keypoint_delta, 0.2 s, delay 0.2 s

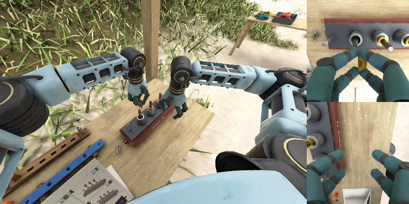R 87 426 300, 0 100 0, 73 0 -69, 44, tips 19 -30 131, 19 31 131, -19 31 131, -19 -30 131. L -68 418 348, 0 100 0, 69 0 72, 0, tips 19 7 131, 19 -6 132, -19 -4 131, -19 8 131. Base. Camera 676, 0 77 64, 100 0 0

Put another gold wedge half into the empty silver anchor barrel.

R500500500504500497497500503t500500500i500500500m500501500r500500500 L496566497503500506496500500t500495498i500508496m500508496r500493497 B500500500
